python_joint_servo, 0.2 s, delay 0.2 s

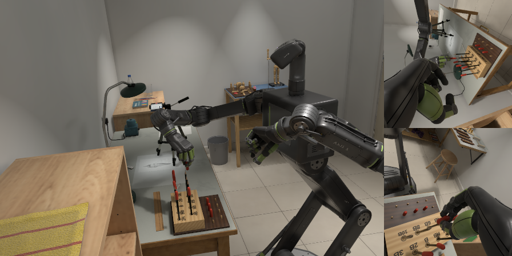R joints 76 26 -59 72 107 -102 -72, 483 -101 254, -3 -3 -100, -54 84 -1, 3, tips 15 37 124, 24 56 125, 6 53 125, -10 43 55, -22 42 51. L joints 38 86 -6 123 127 -70 -82, 373 262 401, 65 -18 -74, 28 96 2, 10, tips 18 -29 106, 18 -64 108, 7 -44 74, -10 -40 66, -21 -39 60. Torso joints 415. Base. Camera 788 1033 837, -27 -90 -34, -94 32 -8
right.servo_j([1.331, 0.449, -1.038, 1.257, 1.869, -1.787, -1.257])
right.gripper.move(0.003)
right.move_thumb(0.015, 0.037, 0.124)
right.move_index(0.024, 0.056, 0.125)
right.move_middle(0.006, 0.053, 0.125)
right.move_ring(-0.010, 0.043, 0.055)
right.move_little(-0.022, 0.042, 0.051)
left.servo_j([0.664, 1.493, -0.109, 2.140, 2.218, -1.215, -1.423])
left.gripper.move(0.010)
left.move_thumb(0.018, -0.029, 0.106)
left.move_index(0.018, -0.064, 0.108)
left.move_middle(0.007, -0.044, 0.074)
left.move_ring(-0.010, -0.040, 0.066)
left.move_little(-0.021, -0.039, 0.060)
torso.move(0.415)
base.move(0.000, 0.000, 0.000)

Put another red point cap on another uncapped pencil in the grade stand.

right.servo_j([1.314, 0.477, -1.051, 1.272, 1.875, -1.741, -1.283])
right.gripper.move(0.000)
right.move_thumb(0.016, 0.050, 0.119)
right.move_index(0.022, 0.048, 0.122)
right.move_middle(0.006, 0.047, 0.123)
right.move_ring(-0.010, 0.044, 0.055)
right.move_little(-0.022, 0.041, 0.052)
left.servo_j([0.673, 1.487, -0.111, 2.137, 2.215, -1.223, -1.418])
left.move_index(0.018, -0.064, 0.107)
left.move_middle(0.006, -0.043, 0.074)
torso.move(0.414)
